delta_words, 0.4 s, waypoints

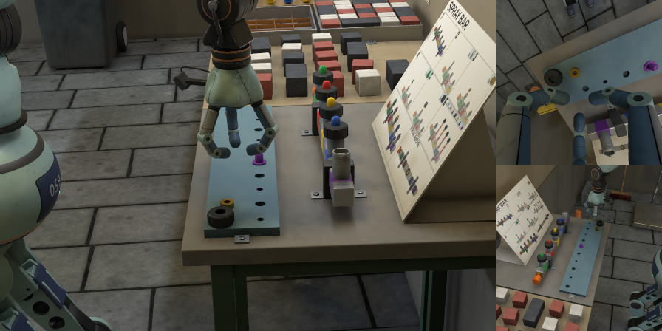R -40 533 1223, 1 100 1, 79 -1 61, 32, tips 0 -24 133, 21 12 133, -21 12 133. Base. Camera 647, -2 41 91, 100 4 0

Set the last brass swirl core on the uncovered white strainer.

R left 21 down 50 near 1 cw 2t500500500i500500500m500499500 B500500500
